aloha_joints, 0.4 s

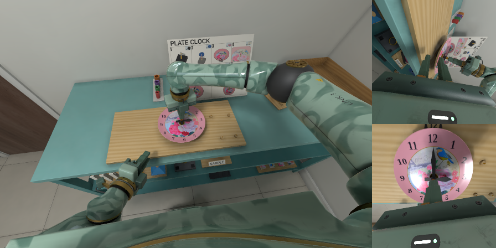R joints 83 13 -95 77 108 -96 -98, 500 -41 98, 0 -1 -100, 22 -97 1, 0. L joints 3 47 -61 133 -22 -58 -8, 339 110 79, 82 -37 -44, 40 -19 90, 20. Torso joints 357. Base. Head -8 56. Camera 126 -10 582, 56 -8 -83, -14 -99 0
[0.048, 0.815, -1.057, 2.318, -0.388, -1.014, -0.144, 0.18, 1.447, 0.229, -1.663, 1.346, 1.885, -1.670, -1.717, 0.00, 0.357, 0.000, 0.000, 0.000, -0.137, 0.973]

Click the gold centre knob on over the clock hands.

[0.048, 0.816, -1.056, 2.324, -0.384, -1.019, -0.146, 0.18, 1.451, 0.230, -1.664, 1.353, 1.893, -1.676, -1.709, 0.00, 0.356, 0.000, 0.000, 0.000, -0.137, 0.973]
